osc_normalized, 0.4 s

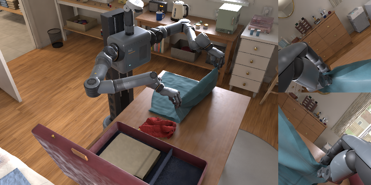R 559 -61 114, 43 14 -89, 84 30 45, 2, tips 16 34 124, 24 51 125, 6 54 127, -13 48 121. L 556 353 202, 23 6 -97, -94 -25 -24, 0, tips 17 -35 124, 24 -51 125, 6 -50 126, -13 -48 121. Base. Camera 1212 -944 1054, -59 52 -62, 67 74 -2

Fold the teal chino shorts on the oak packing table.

[0.031, 0.072, 0.001, 0.001, 0.005, 0.031, 1.00, 0.000, 0.000, 0.000, 0.000, 0.000, 0.000, 0.000, 0.000, 0.000, 0.000, 0.000, 0.000, -0.023, 0.071, 0.001, 0.011, -0.005, 0.031, 1.00, 0.000, 0.000, 0.000, 0.000, 0.000, 0.000, 0.000, 0.000, 0.000, 0.000, 0.000, 0.000, -0.023, 0.000, -0.048]
